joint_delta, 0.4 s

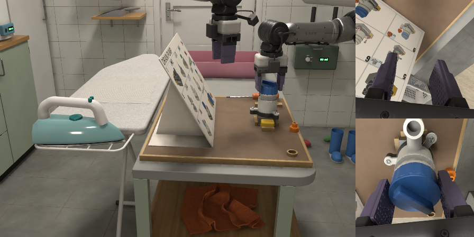R joints 30 35 -67 115 -139 93 105, 354 -132 148, 0 0 -100, -61 -79 0, 59. L joints 75 31 -102 124 69 -82 -15, 359 81 277, 0 0 -100, -94 35 0, 46. Torso joints 601. Base. Camera -378 854 523, 72 -59 -38, -64 -77 -1

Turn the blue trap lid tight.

R491496512500495507558510 L501500500500500500500500 B500500500
